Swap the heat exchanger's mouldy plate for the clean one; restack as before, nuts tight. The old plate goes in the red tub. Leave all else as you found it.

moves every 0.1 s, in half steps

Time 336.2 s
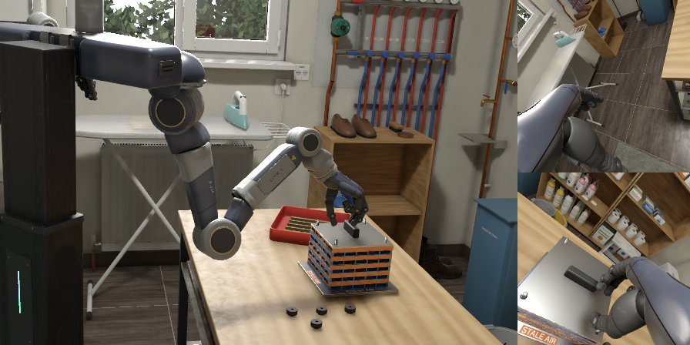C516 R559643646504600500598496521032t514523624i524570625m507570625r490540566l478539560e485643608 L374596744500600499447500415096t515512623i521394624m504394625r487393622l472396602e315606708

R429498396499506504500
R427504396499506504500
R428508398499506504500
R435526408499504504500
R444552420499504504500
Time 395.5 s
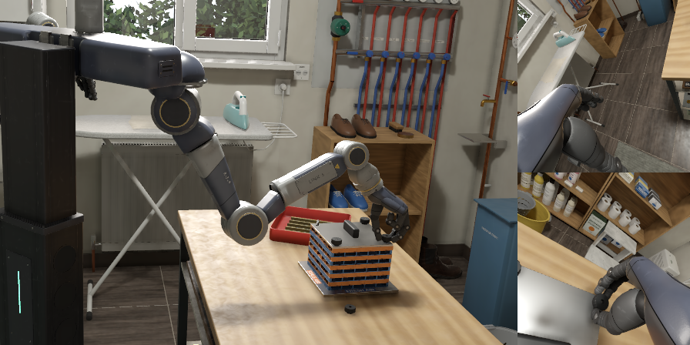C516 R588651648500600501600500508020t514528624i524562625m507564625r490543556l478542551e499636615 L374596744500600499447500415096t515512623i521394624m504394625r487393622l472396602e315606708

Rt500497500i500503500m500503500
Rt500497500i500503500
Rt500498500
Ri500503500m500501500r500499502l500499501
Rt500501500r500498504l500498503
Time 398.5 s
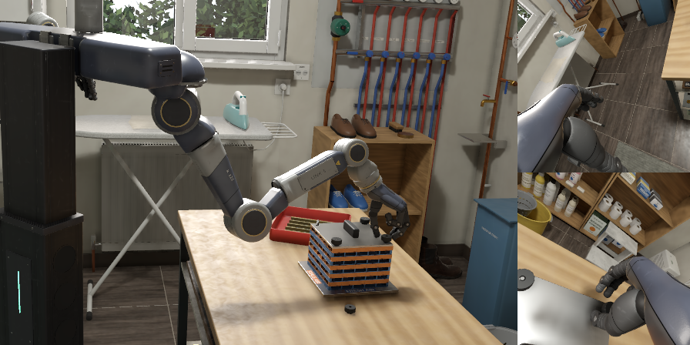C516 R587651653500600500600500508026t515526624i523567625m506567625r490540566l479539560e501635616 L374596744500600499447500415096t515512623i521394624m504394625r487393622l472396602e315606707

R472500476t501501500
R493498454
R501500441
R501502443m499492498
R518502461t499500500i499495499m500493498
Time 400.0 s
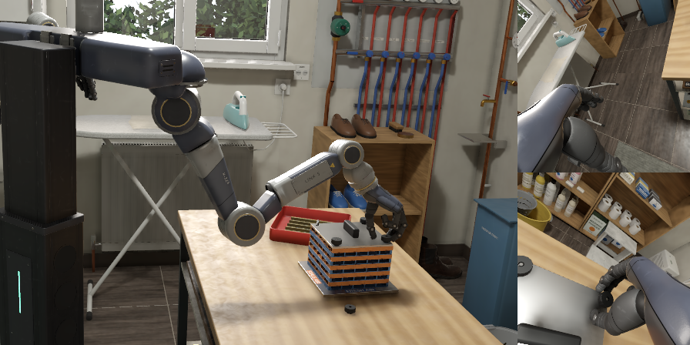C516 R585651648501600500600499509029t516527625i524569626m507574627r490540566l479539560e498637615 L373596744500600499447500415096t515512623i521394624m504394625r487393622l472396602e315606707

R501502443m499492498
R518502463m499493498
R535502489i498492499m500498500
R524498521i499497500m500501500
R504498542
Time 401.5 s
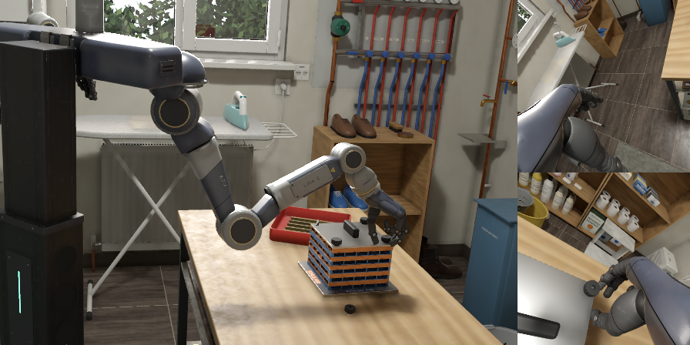C516 R585651642500600500600500508026t515527624i524571626m506566625r490540566l479539560e496638613 L374596743500600500447500415096t515512623i521394624m504394625r487393622l472396602e315606707

Ri500492499m500501501
hold
R504500503i499493499m500501500
R521498506
R536498513
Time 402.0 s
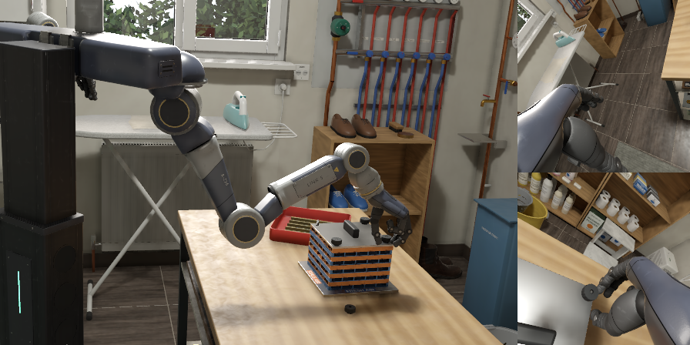C516 R588651643500600500600500508023t515527624i523564625m506567625r490540566l479539560e498637613 L374596743500600499447500415096t515512623i521394624m504394625r487393622l472396602e315606708

R526498525
R503498535i501503500
R496498540i501504500
R496498542t506503500
R480498529t508506500
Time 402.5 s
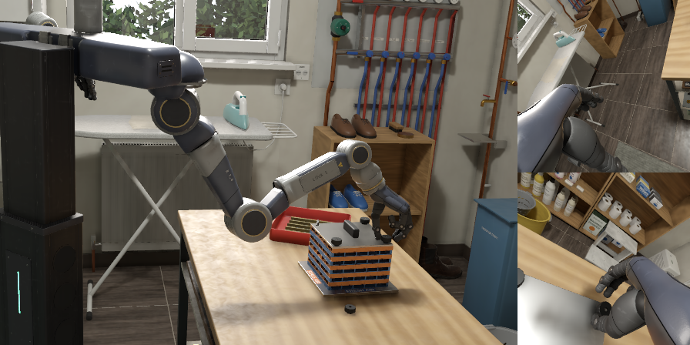C516 R589651652500600500600500508028t514524625i524567625m506567625r490540566l479539560e502634616 L373596743500600499447500415096t515512623i521394624m504394625r487393622l472396602e315606708

R462500505t506507499
R472500478t501502500
R494498460t499500500
R499500451t498499500e496502481
R499502453m499492498
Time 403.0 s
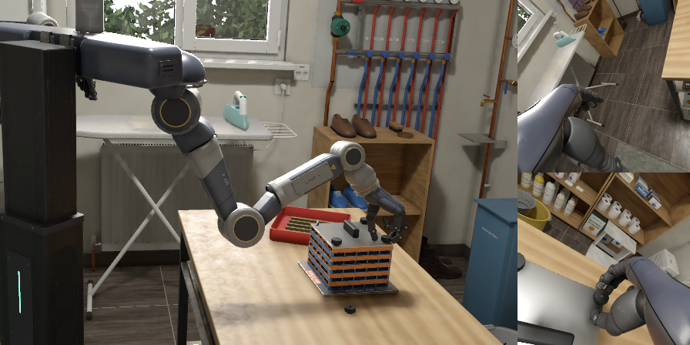C516 R586651646501600500600499509029t516527624i525573626m506570626r490540566l479539560e497637614 L374596744500600499447500415096t515512623i521394624m504394625r487393622l472396602e315606707

R516502469m499493498
R534502490i498493499m500498499
R526498515m500501500
R506498534
R498498542i500500501
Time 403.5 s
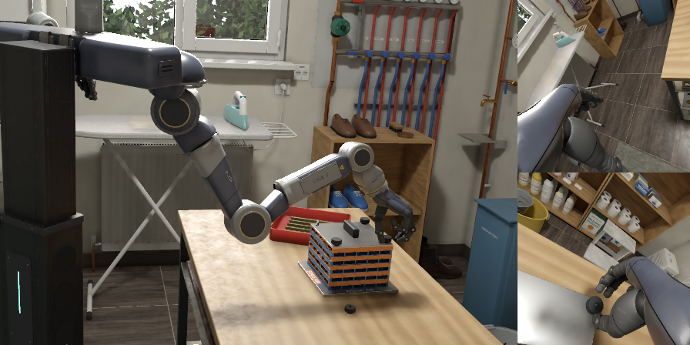C516 R590652647499600500600501508029t509522624i523566625m506567625r490540566l479539560e501635614 L374596743500600500447500415096t515512623i521394624m504394625r487393622l472396602e315606708

R496498542i500501500
R478500528t507507500
R462500505t505507500
R472500478t501502500
R494498460t499500500
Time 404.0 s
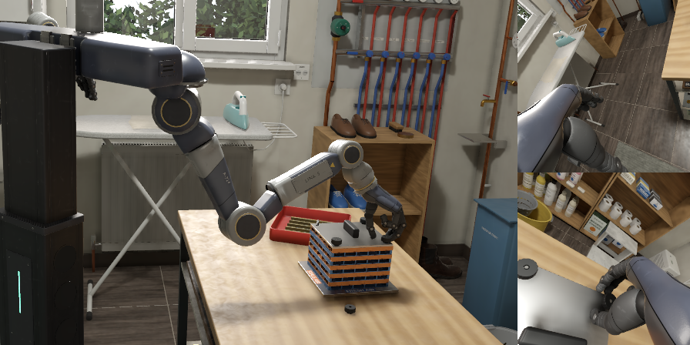C516 R585651651501600500600499509027t516528624i523567625m507573626r490540566l479539560e498637616 L374596744500600499447500415096t515512623i521394624m504394625r487393622l472396602e315606707

R499500451
R499502455t499499500m499492499
R516502469i499496500m500493499
R535502489i499492500m500498500
R526498515i499495500m500501500
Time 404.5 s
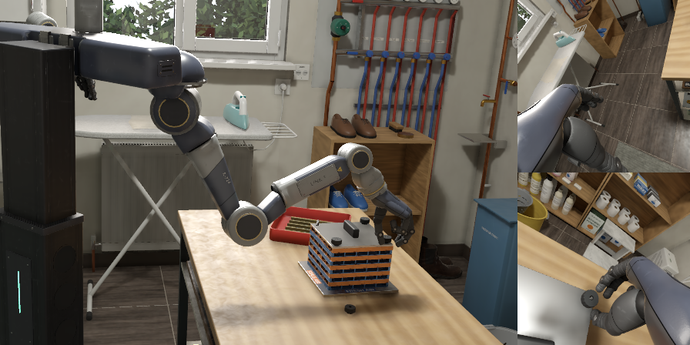C516 R590652644500600500600500508024t515527624i524567626m506566625r490540566l479539560e500636614 L373596743501600500447500415096t515512623i521394624m504394625r487393622l472396602e315606707

R506498534i500499500
R498500542
R495500544t505502500
R478498528t508507500i500501500
R462500505t506507499
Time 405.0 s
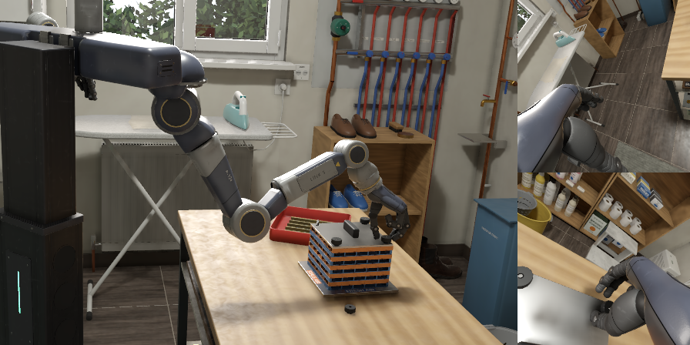C516 R587652653500600500600500508026t516526625i524567626m506567625r490540566l479539560e501635617 L374596744500600499447500415096t515512623i521394624m504394625r487393622l472396602e315606707

R472500478t501502500
R494500460
R499500451t498499500e496502481
R496502456m499492498
R505502485t499499500i499496499m500493498
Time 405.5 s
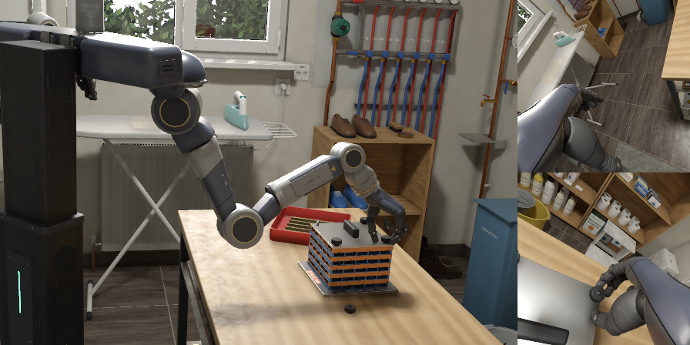C516 R586652645500600500600500508028t515527624i525574627m506567625r490540566l479539560e497637613 L374596743500600499447500415096t515512623i521394624m504394625r487393622l472396602e315606707

R513500515500496502500i499492498m500498499
R512500521500474500500i499492498m500501500
R504500511500452500500i499494499
R500500500500442500500i500499500
R501500496500440500500i500502501
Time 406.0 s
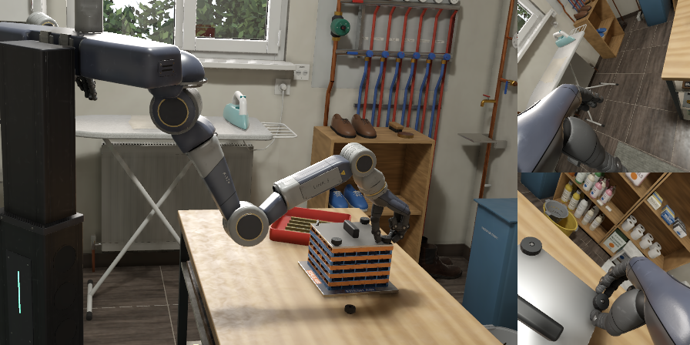C516 R587652648499600500591501542025t515526624i523565625m506567625r490540566l479539560e500635612 L373596744500600499447500415096t515512623i521394624m504394625r487393622l472396602e315606707

R501500496500440498500
R499500496502440498500
R498500498502440500500
R500500498500444500500
R500498498500464500500
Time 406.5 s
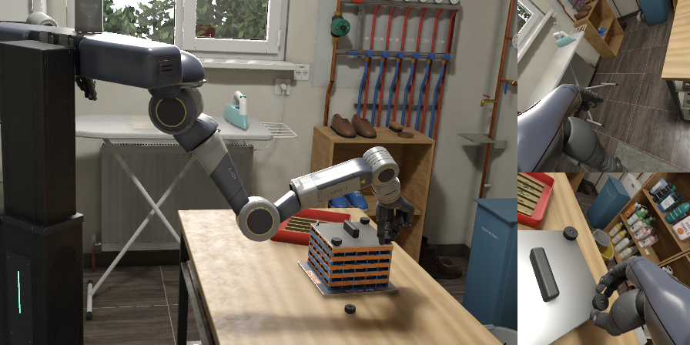C516 R588652648500600500556500583026t515526624i523567626m506567625r490540566l479539560e507630608 L374596744500600499447500415096t515512623i521394624m504394625r487393622l472396602e315606707

Rt499500500
hold
hold
R498486498t500497500i500503500m500503501
R495472493500502500500m500503500
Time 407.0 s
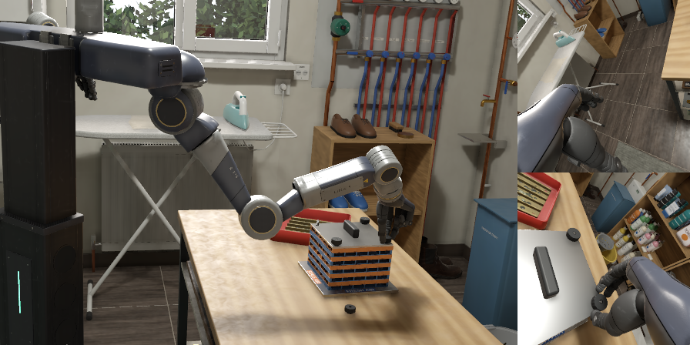C516 R588650648500600500555500584028t515525624i523568626m506569625r490540566l479539560e508629607 L374596744500600499447500415096t515512623i521394624m504394625r487393622l472396602e315606707

R484460477500514500500
R468458453500528500500m500501500e475518481
R446470424500546500500
R430490401500560500500
R428514398500562500500
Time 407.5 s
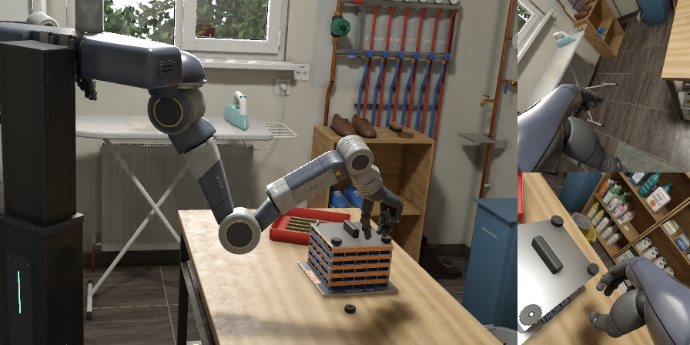C516 R576643629501600500582499557031t515524624i523570626m506570625r490540566l479539560e497636604 L374596743500600499447500415096t515512623i521394624m504394625r487393622l472396602e315606707

R436540410500556502500
R452576432500544502500
R467608451500530502500
R476618465500520502500
R483608474498514500500
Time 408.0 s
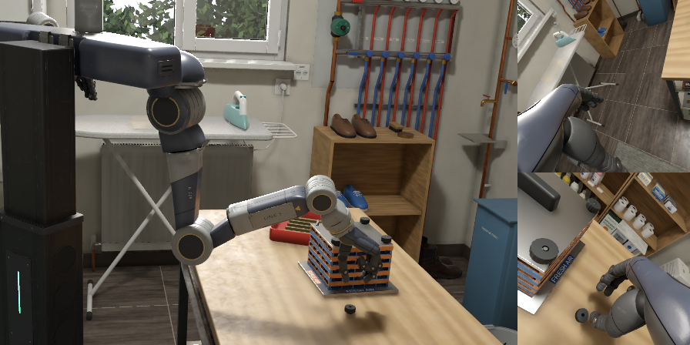C516 R565667615500600501596500528031t515524624i523570626m506570625r490540566l479539560e473646608 L374596744500600499447500415096t515512623i521394624m504394625r487393622l472396602e315606708

R487576483498510500500
R492544490
R497518495
R500506498
hold
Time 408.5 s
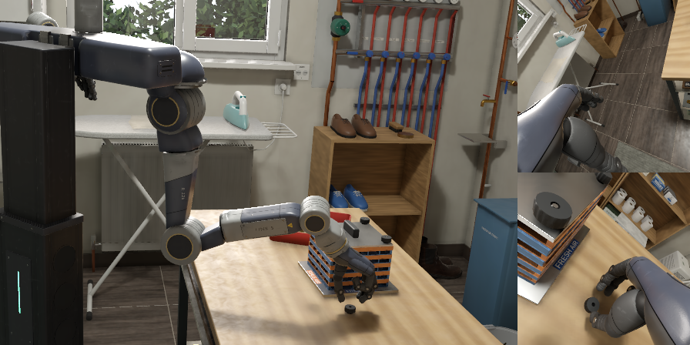C516 R564676613500600500597500525031t515524624i523570626m506570625r490540566l479539560e467647610 L373596744500600499447500415096t515512623i521394624m504394625r487393622l472396602e315606708

hold
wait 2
R498506498
R498516498
R498526500
R498530500
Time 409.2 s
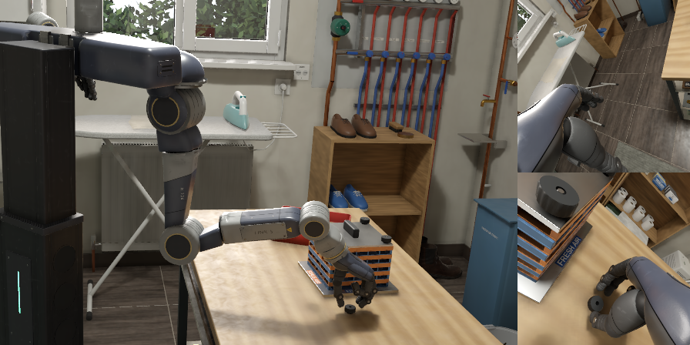C516 R564680613500600500597500525031t515524624i523570626m506570625r490540566l479539560e466647611 L373596744500600499447500415096t515512623i521394624m504394625r487393622l472396602e315606708

R498524498
R498514498t500505500i500495500m500495500
R498506498t500506500
Ri500494500m500495500
Rt500505500i500494500m500495500
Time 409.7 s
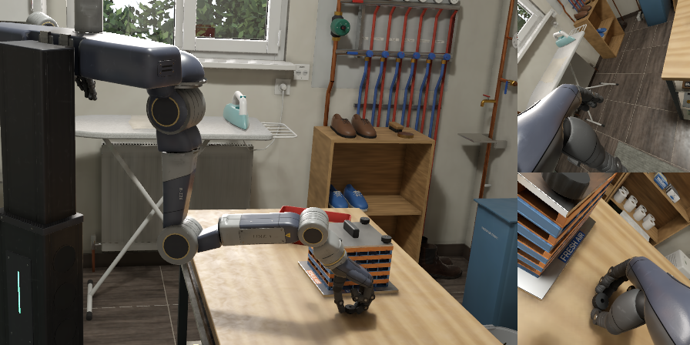C516 R564683613500600500597500525022t515528625i524565626m506565626r490540566l479539560e465647611 L373596744500600499447500415096t515512623i521394624m504394625r487393622l472396602e315606708

Rt500500499i500494500m500494500
Rt500502499i500498499m500499499
Rt501507498i499498498m500498498r500500498l500500499
Rt501514497i499497498m500498498r500500497l500500497
R500496500t501514497i499495499m500496499l501500497
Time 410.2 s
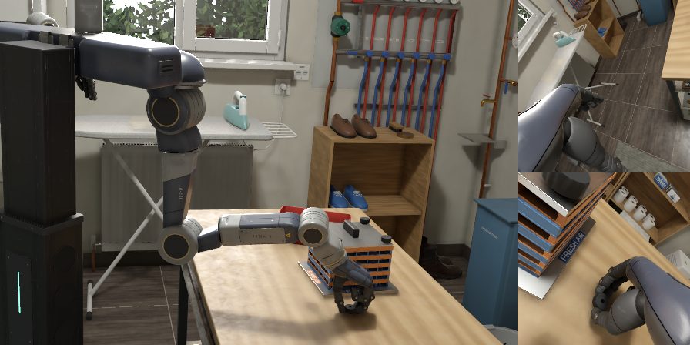C516 R564683613500600500597500525019t515529624i523564625m506564625r490540564l479539558e465647611 L374596744500600499447500415096t515512623i521394624m504394625r487393622l472396602e315606708

R500482500t501512497m500495498r500500497
R498462502500498500500t501510497r500500497l501501497
R496428507500494500500i499493498
R495396513500490500500r500500497
R495376517500488500500r500500497l500500498e552492476
